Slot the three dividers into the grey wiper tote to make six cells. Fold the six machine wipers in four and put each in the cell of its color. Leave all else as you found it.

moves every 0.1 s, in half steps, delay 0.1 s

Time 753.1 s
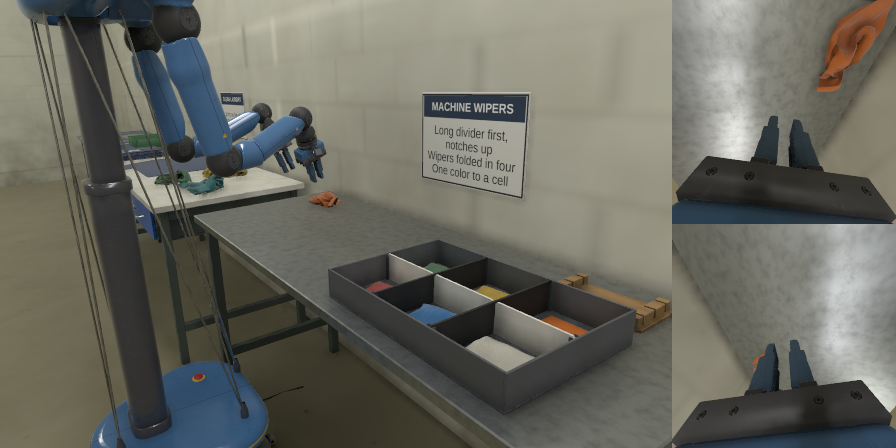C516 R480580669517591538422536448034e419548588 L452578709539592499579467552026e363549672

R507494546516484485500 L481464515498488491500
R509492555518480481500 L480458519497486490500
R509492555518480481500 L478458520496486488500
R508492558519480482500 L476458522496486488500
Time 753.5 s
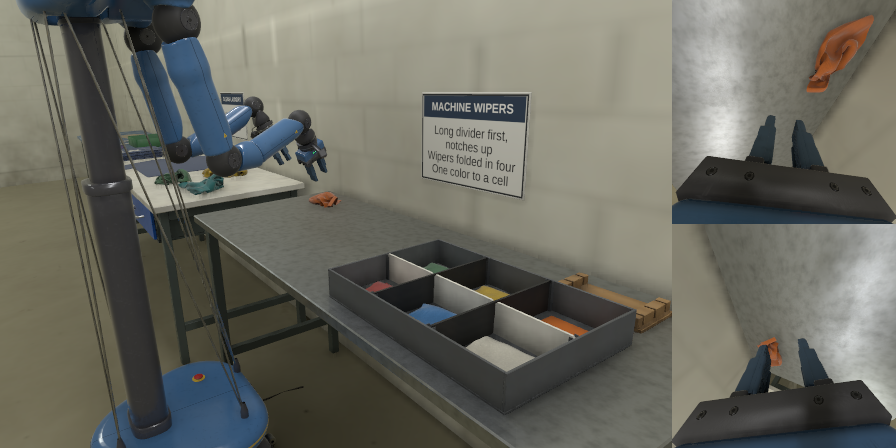C516 R482579680522583551436552444040e419547590 L447569713546589501571462560026e360550671

R508492558519478482500 L478456520498486488500
R507490556519478479500 L478456520498486488500
R507490556519480479500 L478458520497486487500
R507492556518480481500 L476458522496486488500
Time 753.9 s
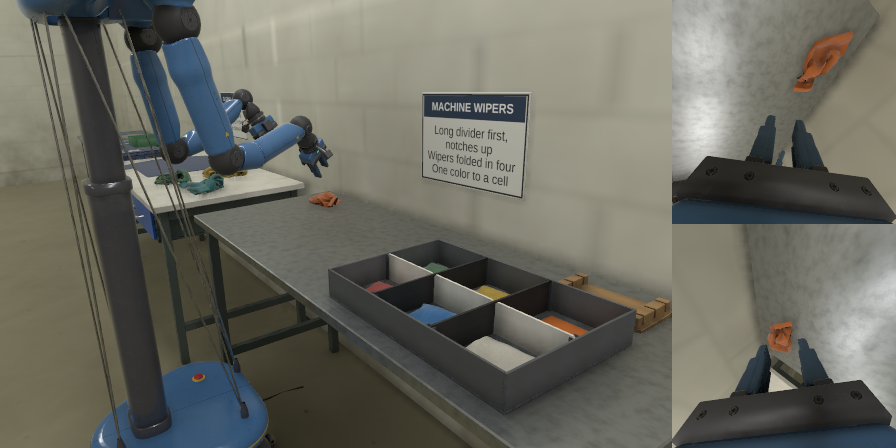C516 R483577693524571566454568443040e420547592 L442560718554584505560458568026e357550671

R506492555518480481500 L478456520497486490500
R506490555520478481500 L479456522498486488500
R506490555519478482500 L478456520497486487500
R506490555518480481500 L478458520496486488500
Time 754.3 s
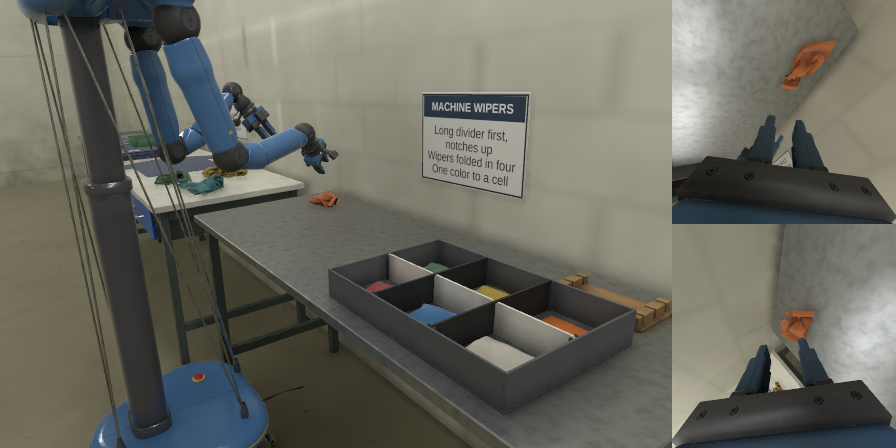C516 R485576704522559577472580447040e422546595 L438551722560580508550455574026e356550671

R505492547516482482500 L481462518497488490500
R505494537513486487500 L484468515499490493500
R501494527510490490500 L487476513501494494500
R501494520507492492500 L492484509499496496500
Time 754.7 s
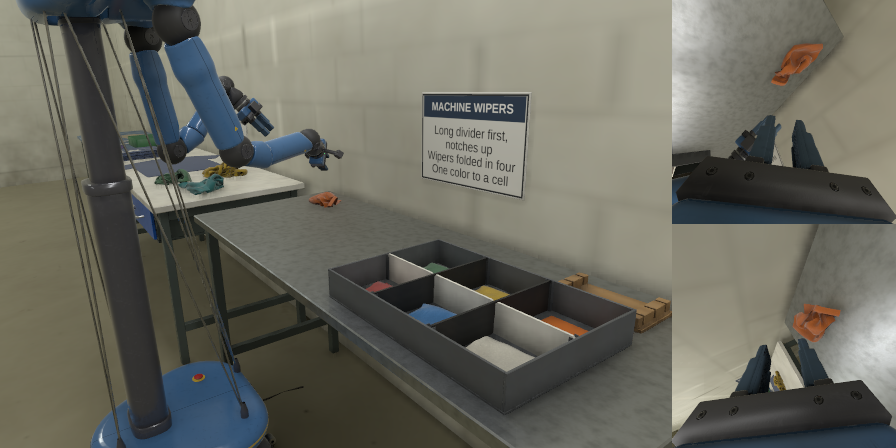C516 R486574714518547586489588454040e426543600 L434543726565575512540453579026e356550672

L495492504
hold
hold
R500500500
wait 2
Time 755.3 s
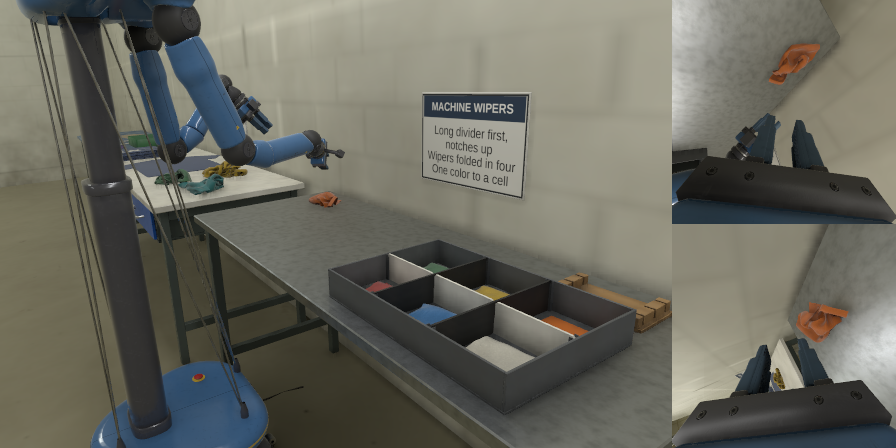C516 R486574715517546587491589455040e427542601 L433542727566574513538453579026e356550672

L502500499
hold
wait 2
R500502500 L499502498
R500512500e500512500 L499512498e499512498
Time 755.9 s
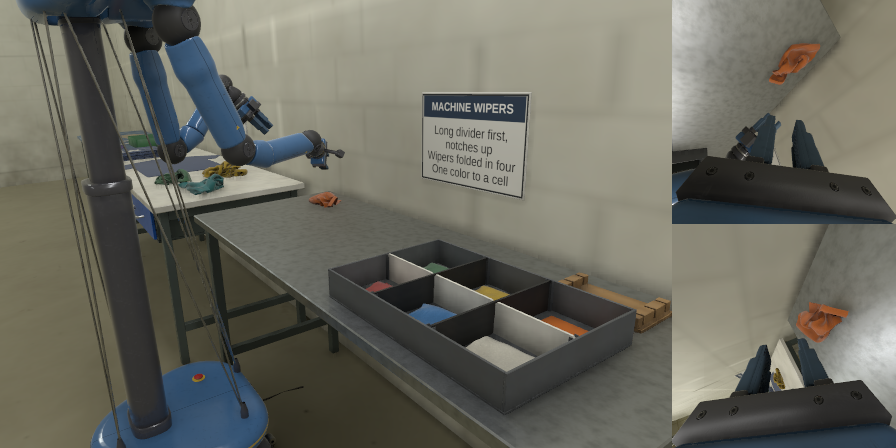C516 R486574716517546587491589455040e427542601 L433542727566574513538453579026e355550672

R500524500e500528500 L500524500e500526500
R500536500e499538498 L500536500e500538500
R500546500e500540500 L501544502e497542497
R500548500e500540500 L500548500e495542494
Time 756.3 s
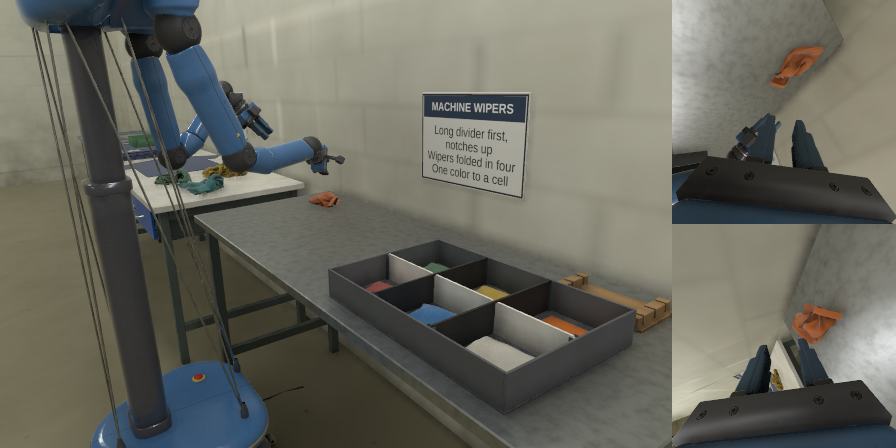C516 R486582716517546587491589455040e427550601 L433550727566574513538453579026e355557672

R500544500e500540500 L500546500e495540494
R499538498e500540500 L499538498e499540498
R499536498e500540500 L499536498e500540500
R500538500e500540500 L500538500e500540500
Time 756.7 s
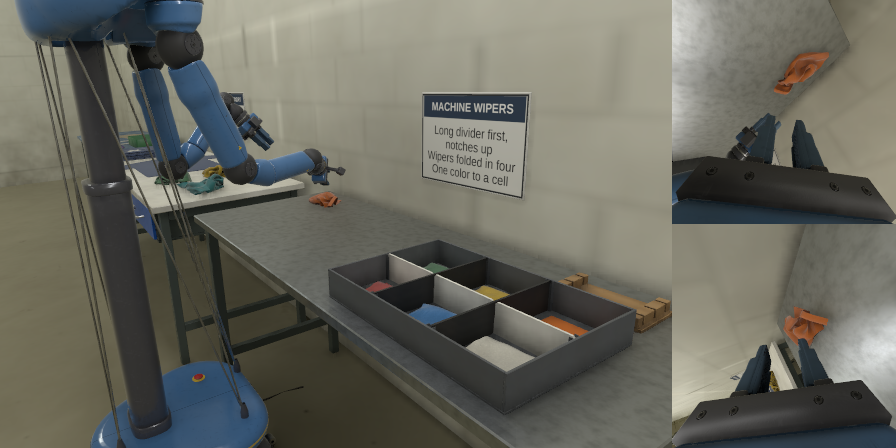C516 R486592715517546587492589455040e427558601 L433560726566574513538453579026e355566671

R500540500e500540500 L500540500e500540500
R500540500e500540500 L500538500e500540500
R500538500e500540500 L500538500e500540500
R500538500e500540500 L500538500e500540500
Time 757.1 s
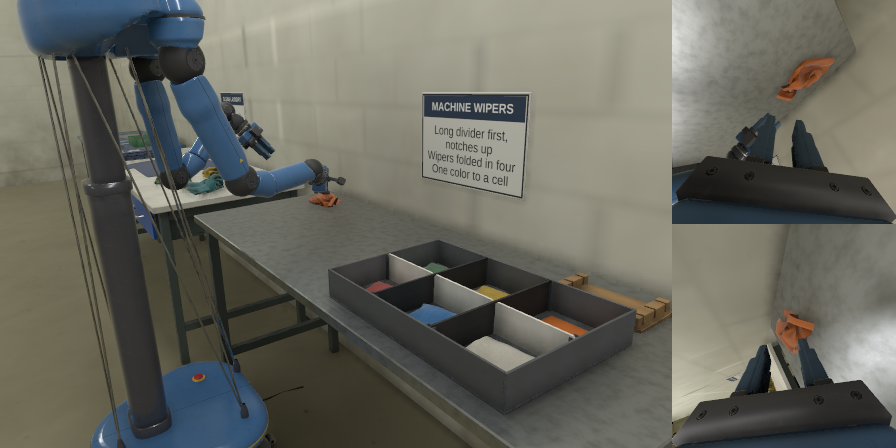C516 R486600715517546587491589455040e427565601 L433568727566574513538453579026e355573671

R500540500e500540500 L500540500e499540498
R500538500e500540500 L500538500e500540500
R500534500e499540498 L500536500e501540502
R500528500e499540498 L500528500e504540505
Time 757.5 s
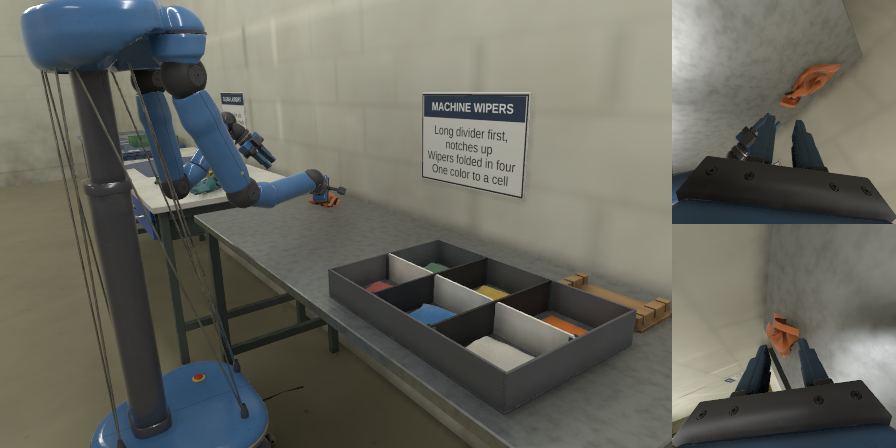C516 R486609716517546587491589455040e427576601 L433577727566574513538453579026e355584672

R499518498e499530498 L499516498e505528506
hold
L500500500
hold
